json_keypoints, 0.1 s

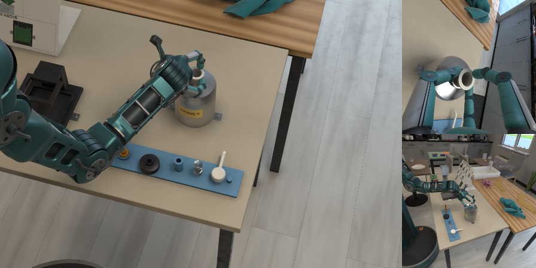R 597 210 934, 73 22 -64, 55 -75 38, 29, tips 0 -26 152, 14 8 149, -23 13 152. Base. Camera 39 -687 2275, 29 46 -84, 85 -52 1
{"arm": {"points": [508.5, 183.9, 1011.0, 583.0, 228.1, 924.4, 610.0, 191.5, 942.9], "thumb": [0.0, -26.0, 152.5], "index": [14.0, 8.1, 148.7], "middle": [-22.8, 13.2, 152.3]}, "base": [0.0, 0.0, 0.000]}

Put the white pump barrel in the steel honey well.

{"arm": {"points": [508.4, 183.0, 1010.9, 582.8, 227.4, 924.2, 610.2, 190.3, 943.0], "thumb": [0.0, -27.0, 152.5], "index": [14.2, 8.4, 148.6], "middle": [-23.8, 14.2, 152.3]}}
